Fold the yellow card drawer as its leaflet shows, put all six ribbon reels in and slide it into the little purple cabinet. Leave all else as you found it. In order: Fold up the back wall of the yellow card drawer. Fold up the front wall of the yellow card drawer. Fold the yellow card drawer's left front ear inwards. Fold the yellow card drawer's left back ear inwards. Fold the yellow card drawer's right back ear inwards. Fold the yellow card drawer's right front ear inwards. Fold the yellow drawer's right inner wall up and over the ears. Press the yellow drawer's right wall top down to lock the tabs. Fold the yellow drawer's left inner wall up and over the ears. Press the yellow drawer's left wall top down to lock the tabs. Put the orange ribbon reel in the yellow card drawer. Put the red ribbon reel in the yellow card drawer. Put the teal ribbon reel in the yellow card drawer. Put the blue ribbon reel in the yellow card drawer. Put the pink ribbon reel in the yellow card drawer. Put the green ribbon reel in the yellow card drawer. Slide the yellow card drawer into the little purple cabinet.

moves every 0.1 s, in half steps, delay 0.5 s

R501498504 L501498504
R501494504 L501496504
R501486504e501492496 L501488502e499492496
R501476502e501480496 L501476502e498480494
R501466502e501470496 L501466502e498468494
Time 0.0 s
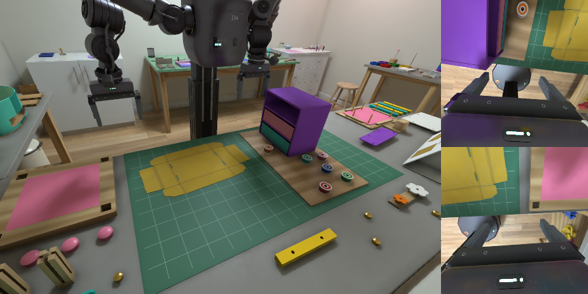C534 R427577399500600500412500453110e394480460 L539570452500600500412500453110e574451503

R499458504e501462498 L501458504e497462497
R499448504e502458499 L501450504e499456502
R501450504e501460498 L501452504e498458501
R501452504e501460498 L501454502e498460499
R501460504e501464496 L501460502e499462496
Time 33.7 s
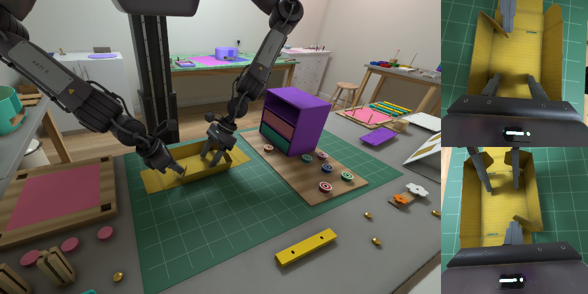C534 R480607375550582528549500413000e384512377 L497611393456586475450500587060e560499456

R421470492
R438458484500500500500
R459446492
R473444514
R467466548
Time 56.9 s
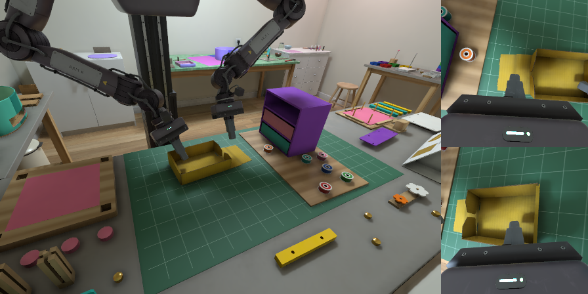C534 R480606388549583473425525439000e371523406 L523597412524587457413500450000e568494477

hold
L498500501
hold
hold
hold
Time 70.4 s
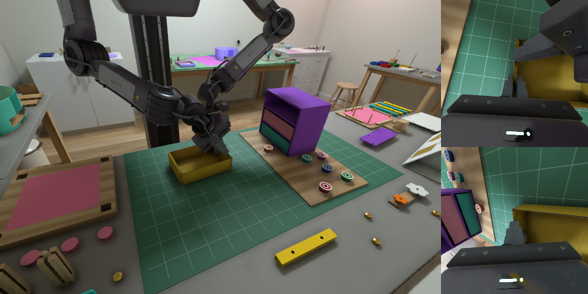C534 R514599394550582529429558460000e411531405 L510607403525586457413500451007e557507466

hold
R498498499
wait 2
R481468493499500504500
R460440484496502509500 L500504500
R428448470492502515500 L514504492
R400468460487504522500e457494478 L534504481
R388476453486504526500e444482447 L553502473
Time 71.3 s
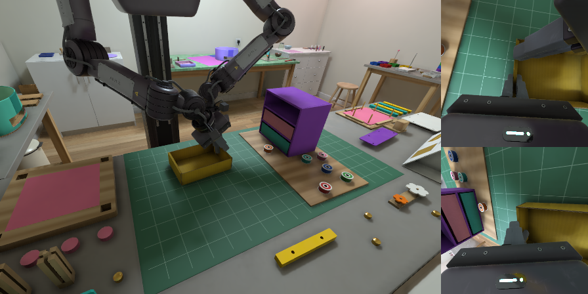C534 R514596394550582528429557460000e410531406 L510607403525586457413501451006e557507466

R386478452486504526500e437464418 L568502467
R386478452486504526500e433448404 L575500461
R386478454489504528500e435428395 L577500463
R384478454489504528500e438408392 L573498464
R387476456488504526500e444400405 L570498467
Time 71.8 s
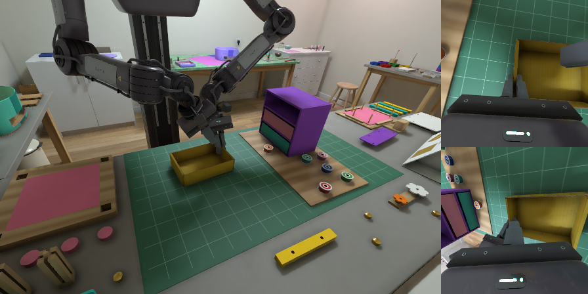C534 R500586389541589522422546458000e403531404 L513607401525587456413500451006e558506467

R397478461488504524500e456410429 L554496471
R410482466489504522500e468422451 L542496478500500500520
R426484472493504519500e478438464 L524496487
R445488480495502514500e485454475
R469492492e494476487
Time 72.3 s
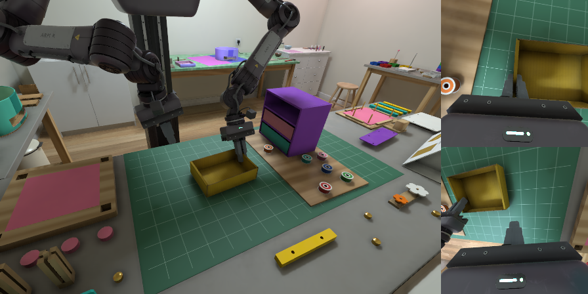C534 R469580376518598509412521457000e384515379 L532607391525587457413500451006e562502469

R489496499499500502500 L499492502
L501462502
R501500502 L501430502501502498505e521470515
L501428502511516495500e519466501
L501446504525532491506e512474484
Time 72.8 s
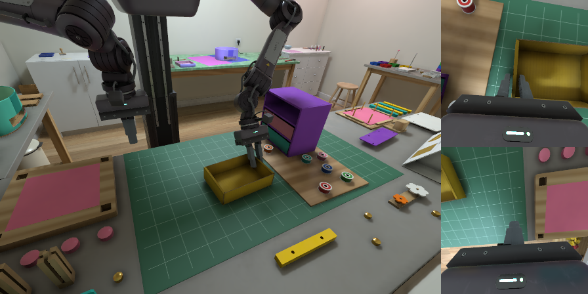C534 R447575367501600501409501459000e375495367 L541607386524587457413500451026e563501468

L501466504532542489500e505482465
L501480502538548488506e497488449
L503488503540550487500e490488440
L503490505538550488506e487486435
L504492507538548488500
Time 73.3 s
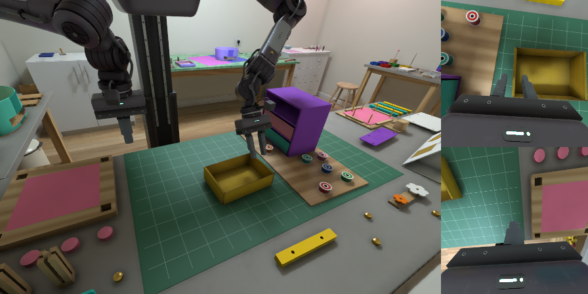C534 R446575367500600500409500459000e374494366 L541595386524588459410503456031e566495471

L505494505538548488506
L505494505538548488500
L505494505538548488507
L505494505538548486500
L505492505536546486500e460478428
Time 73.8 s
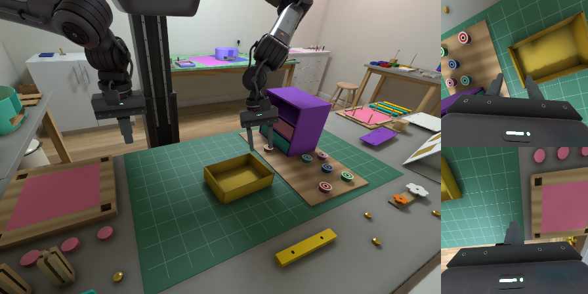C534 R446575366500600500409500459000e374494366 L542589386521596480402521502049e566491459

L505494503523528492500e474476449
hold
hold
L501498504
hold
